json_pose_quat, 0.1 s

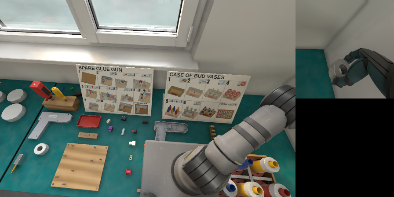R 393 -531 250, 0 0 -100, 58 -82 0, 52, tips 13 6 105, 18 70 106, 3 71 105. Base. Head 4 57. Camera 9 163 770, 54 4 -84, 7 -100 0
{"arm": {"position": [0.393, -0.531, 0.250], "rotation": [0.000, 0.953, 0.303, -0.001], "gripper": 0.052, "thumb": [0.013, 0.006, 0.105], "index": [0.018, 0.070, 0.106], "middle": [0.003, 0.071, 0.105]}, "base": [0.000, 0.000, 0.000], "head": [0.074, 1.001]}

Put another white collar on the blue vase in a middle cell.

{"arm": {"position": [0.394, -0.532, 0.249], "gripper": 0.037, "thumb": [0.013, 0.013, 0.105], "index": [0.018, 0.067, 0.106], "middle": [0.003, 0.067, 0.105]}, "base": [-0.007, 0.007, 0.000]}
